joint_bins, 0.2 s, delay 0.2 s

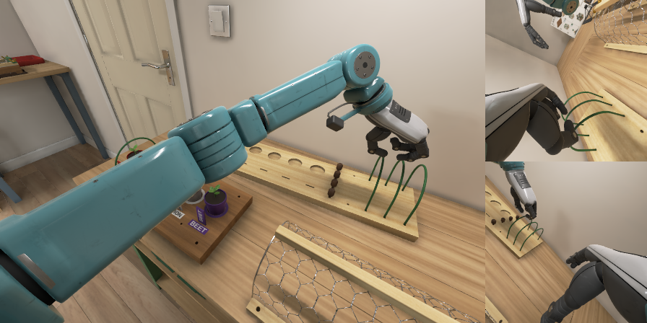R joints 89 54 -28 118 70 -115 43, 502 -308 239, 0 0 -100, 100 0 0, 96, tips 15 -12 123, 21 106 124, 4 106 125. L joints 103 -2 -60 42 91 -68 -62, 676 -80 152, 33 -14 -93, 9 99 -12, 6, tips 18 -32 106, 18 -63 108, 6 -43 74. Torso joints 173. Base. Head 27 37. Camera 206 40 418, 70 37 -61, 46 -89 0

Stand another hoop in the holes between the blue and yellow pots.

128 128 128 128 128 128 128 255 128 128 128 128 128 128 128 128 128 124 129 126 130 128 131 127 17 128 128 128 128 128 128 128 128 128 128 128 128 128 128 128
